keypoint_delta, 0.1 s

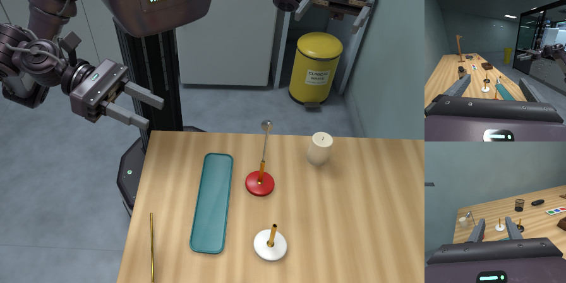R -114 437 453, 90 23 -37, -37 -1 -93, 45. L 234 400 686, -51 7 -86, -86 5 51, 110. Camera 725, -1 75 66, 100 1 0

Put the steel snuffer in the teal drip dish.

R536517501494526522509524526 L500500500500500501500500501
